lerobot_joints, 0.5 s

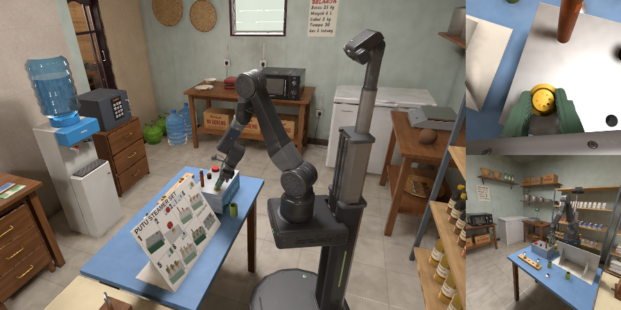R joints 42 40 105 57 21 89, 407 -271 141, 47 -2 -88, -4 -100 0, 27. Torso joints 515. Base. Camera 368 1012 998, -3 -88 -47, -100 6 -4
{"j1.pos": 41.9, "j2.pos": 40.5, "j3.pos": 105.4, "j4.pos": 56.9, "j5.pos": 20.7, "j6.pos": 89.0, "grip.pos": 25, "t1.pos": 515.1, "forward.pos": 0.0, "left.pos": 0.0, "turn_left.pos": 0.0}

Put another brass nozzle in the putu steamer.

{"j1.pos": 41.6, "j2.pos": 38.4, "j3.pos": 105.7, "j4.pos": 53.0, "j5.pos": 21.6, "j6.pos": 93.4, "grip.pos": 38, "t1.pos": 515.2, "forward.pos": 0.0, "left.pos": 0.0, "turn_left.pos": 0.0}
